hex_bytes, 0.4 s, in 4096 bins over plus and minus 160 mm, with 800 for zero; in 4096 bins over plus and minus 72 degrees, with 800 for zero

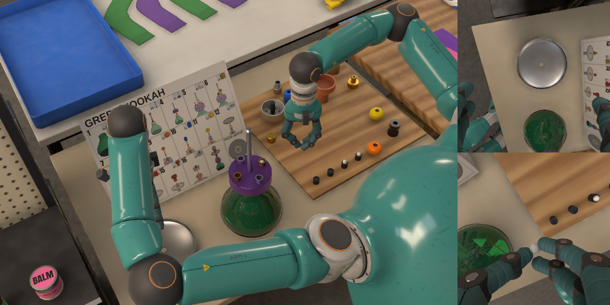R 129 1057 919, 1 100 -8, 100 0 7, 1, tips 0 -10 145, 12 12 146, -12 5 145. L -228 958 690, -1 100 0, -31 0 95, 126, tips 0 75 145, 12 -74 147, -12 -74 147. Base. Camera 1231, -4 76 65, 100 5 0

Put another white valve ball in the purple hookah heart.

6F53FC5E17E9782745FFF800800800800800800800800800800800800800800800000800800800800800800800800800800800800
